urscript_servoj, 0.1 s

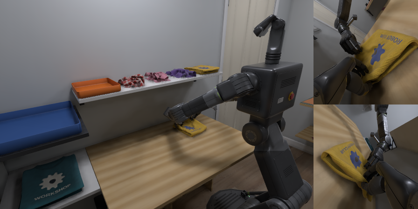R joints 50 12 -61 46 112 -53 -109, 544 19 834, 28 38 -88, -23 92 32, 2, tips 16 40 124, 22 57 125, 4 57 125, -12 51 122, -28 54 110. L joints 51 37 -74 63 117 -39 -97, 543 169 814, 32 -13 -94, -7 98 -16, 29, tips 15 -25 124, 21 -69 125, 4 -69 125, -13 -69 121, -28 -71 110. Torso joints 388. Base. Camera -481 967 1493, 81 -47 -35, -52 -85 -5
servoj([0.8756, 0.2145, -1.0659, 0.8035, 1.9527, -0.9238, -1.8992]) # right
rq_move(249) # right
set_thumb([0.016, 0.040, 0.124]) # right
set_index([0.022, 0.057, 0.125]) # right
set_middle([0.004, 0.057, 0.125]) # right
set_ring([-0.012, 0.051, 0.122]) # right
set_little([-0.028, 0.054, 0.110]) # right
servoj([0.8914, 0.6474, -1.2889, 1.1016, 2.0445, -0.6887, -1.6959]) # left
rq_move(179) # left
set_thumb([0.015, -0.025, 0.124]) # left
set_index([0.021, -0.069, 0.125]) # left
set_middle([0.004, -0.069, 0.125]) # left
set_ring([-0.013, -0.069, 0.121]) # left
set_little([-0.028, -0.071, 0.110]) # left
set_torso([0.388])
set_base([0.000, 0.000, 0.0000])

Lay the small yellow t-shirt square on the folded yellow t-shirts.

rq_move(255) # right
set_thumb([0.016, 0.045, 0.122]) # right
set_index([0.021, 0.053, 0.124]) # right
set_middle([0.005, 0.055, 0.124]) # right
servoj([0.9037, 0.6390, -1.3062, 1.0965, 2.0236, -0.6762, -1.6681]) # left
rq_move(163) # left
set_thumb([0.015, -0.023, 0.124]) # left
set_index([0.021, -0.071, 0.125]) # left
set_middle([0.004, -0.071, 0.125]) # left
set_ring([-0.013, -0.071, 0.121]) # left
set_little([-0.028, -0.073, 0.110]) # left
set_base([0.000, 0.000, -0.0001])
